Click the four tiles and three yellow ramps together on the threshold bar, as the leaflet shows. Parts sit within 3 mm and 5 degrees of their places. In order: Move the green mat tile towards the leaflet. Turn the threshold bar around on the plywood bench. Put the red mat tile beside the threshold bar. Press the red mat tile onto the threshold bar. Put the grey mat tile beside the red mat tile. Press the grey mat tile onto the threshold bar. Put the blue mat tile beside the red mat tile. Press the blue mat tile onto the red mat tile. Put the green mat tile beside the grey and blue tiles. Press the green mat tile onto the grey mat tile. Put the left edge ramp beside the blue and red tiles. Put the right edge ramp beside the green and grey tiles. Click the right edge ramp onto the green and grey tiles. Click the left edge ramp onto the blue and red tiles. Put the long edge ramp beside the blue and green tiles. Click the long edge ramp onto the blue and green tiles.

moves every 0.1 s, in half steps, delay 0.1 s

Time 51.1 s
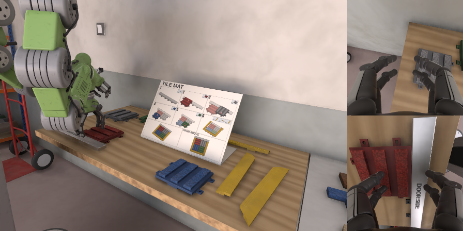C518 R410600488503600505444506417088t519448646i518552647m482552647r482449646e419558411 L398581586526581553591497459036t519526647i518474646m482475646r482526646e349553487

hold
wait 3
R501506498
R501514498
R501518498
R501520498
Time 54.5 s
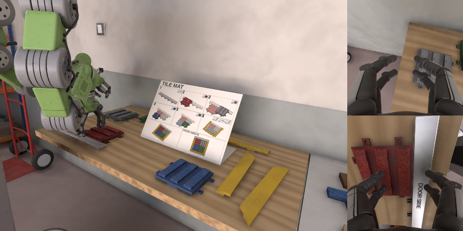C518 R411600489503600506444506417087t519448646i518551647m482552647r482448647e419558411 L398581586526581553591497459036t519526647i518474646m482474646r482526646e348553487

R506470501504508502500t500511500i500489500m500489500r500511500 L518508489499504502500
R520462505513520501500t500511500i500488500m500488500r500511500 L533514480496508503500
R533460509519534502500t500508500i500488500m500488500r500512500 L547520471496510503500
R546466510525548507500t500504500i500488500m500488500r500512500 L561528464495514502500
R555472515531556510500t500504500i500488500m500488500r500512500 L569532461494516504500
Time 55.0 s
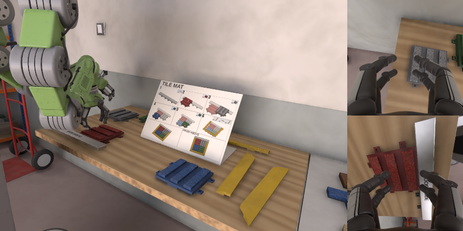C518 R419591492503598521422515439058t519461646i518535647m482535647r482464647e419557408 L410587580529583547587497451036t519526647i518474646m482474646r482526646e351553486

R559480516531560510500t500508500i500489500m500489500r500512500 L565528464491516505500
R560482517528562511500t500512500i500495500m500495500r500505500 L557526467490514507500
R560484517525562514500i500496500m500496500r500505500 L545522475490512507500
R560484519524562515500t500503500i500493499m500493499r500507499 L534516478491508505500
R560482519522562515500t500501500i500499500m500498500r500502500 L522510486492506503500
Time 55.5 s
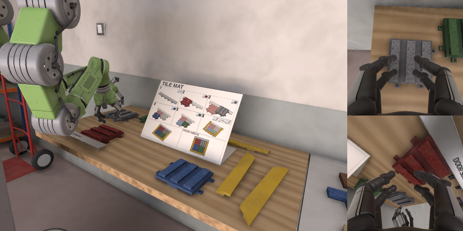C518 R436586498509591540401512495036t519472646i518524646m482525646r482475647e418558402 L423594572528588537582498443036t519526647i518474646m482474646r482526646e357551489

R560482519521560516500t500503499i500497499m500497499r500504499 L515504492495504502500
R553484518521554516500t500502500i500502500m500502500r500499500 L507502494
R548486516517548515500r500499500
R539488511514540513500
R531490510513532510500
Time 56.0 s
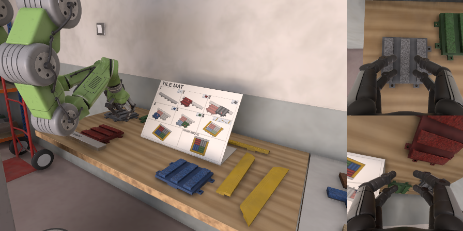C518 R449582502515586548407496537035t519474646i518525646m482526646r482475646e418558404 L424594571528589535581497442036t519526647i518474646m482474646r482526646e358550490

R522492506510522507500 L498498499
R514494502506512505500
R506496501504506502500
hold
hold
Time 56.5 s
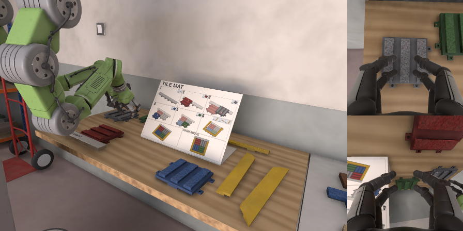C518 R452581503518584551412490547036t519474646i518525646m482526646r482475646e417558404 L424594572528589535581497442036t519526647i518474646m482474646r482526646e358550490

hold
hold
L500500500494500504500
L503502504489500508500
L507502508482500514500
L507504508478500518500
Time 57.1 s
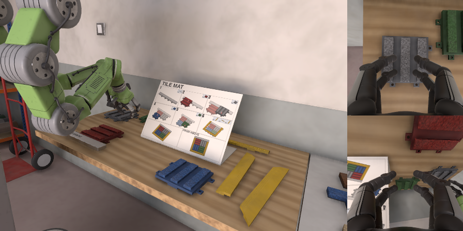C518 R452581503518584551412490547036t519474646i518525646m482526646r482475646e417558404 L425595572523593528581498442036t519526647i518474646m482474646r482526646e362547495

L508506511475500519500
L508508511473500520500
L507508510475500519500
L506510507476500518500
L505514504482500516500
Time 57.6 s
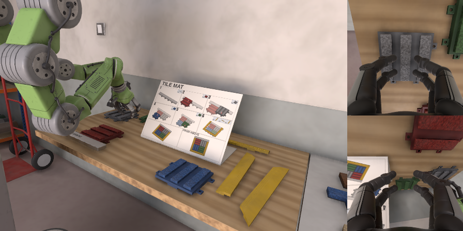C518 R452581503518584551412490547036t519474646i518525646m482526646r482475646e417558404 L427599575503600504582500442036t519526647i518474646m482474646r482526646e375533511

L505516504487500509500
L502518501493500506500
L498518499
L497518496
L497516496
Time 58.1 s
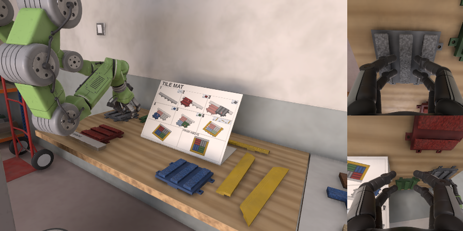C518 R452581503518584551412490547036t519474646i518525646m482526646r482475646e417558404 L427604575499600499581500442036t519526647i518474646m482474646r482526646e379528516

L498512499
L498510499
L498506499
hold
Li500499501
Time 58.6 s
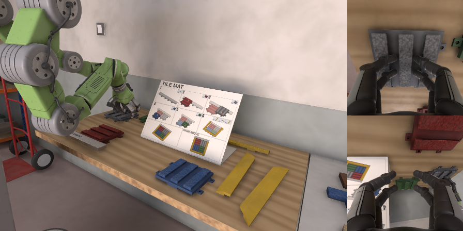C518 R452581503518584551412490547036t519474646i518525646m482526646r482475646e417558404 L427605575500600500581500442035t518526647i518475646m482475646r482526646e379528516

L499504497500500500500t500497500i500502501m500502501r500498501
Lt500495500i500504500m500504500r500496500
hold
Lt500495500i500505500m500505500r500495500
Lt500495500i500505500m500505500
Lt500501500m500501500r500495500
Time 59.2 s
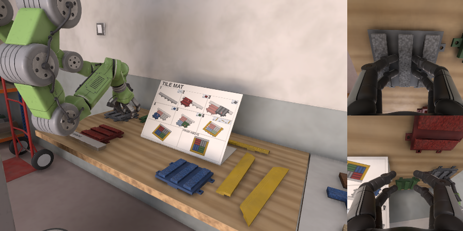C518 R452581503518584551412490547036t519474646i518525646m482526646r482475646e417558404 L427605575500600500581500442027t518521647i518478647m482478647r482523647e379528516

L496506498t500501500i500505500m500499500r500495500
Lt500498500i500502500m500502500r500499500
Lt500492498i500507498m500508498r500493498
Lt500488496i500513495m500515495r500486495
Lt500486495i500517494m500517494r500482494
L496500498m500517494
L496492498
L496486498
